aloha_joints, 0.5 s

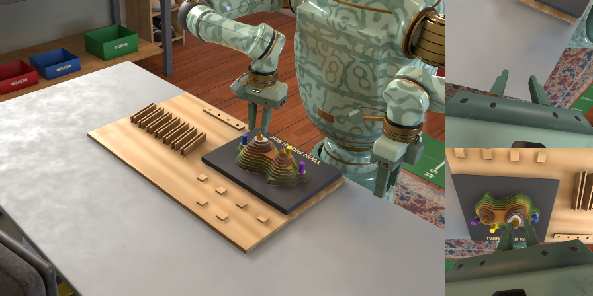R joints 97 10 -85 102 -135 117 30, 439 21 128, 0 0 -100, 37 -93 0, 22. L joints 115 81 -100 129 127 -109 2, 397 355 144, 0 0 -100, -98 -18 0, 44. Torso joints 219. Base. Camera 1154 756 755, -53 -64 -56, -78 62 3
[2.004, 1.420, -1.746, 2.245, 2.219, -1.906, 0.043, 0.40, 1.699, 0.174, -1.476, 1.775, -2.350, 2.047, 0.526, 0.20, 0.219, 0.000, 0.000, 0.000]

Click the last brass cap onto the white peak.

[2.002, 1.419, -1.746, 2.244, 2.217, -1.904, 0.043, 0.40, 1.675, 0.152, -1.494, 1.762, -2.368, 2.027, 0.546, 0.20, 0.219, 0.000, 0.000, 0.000]
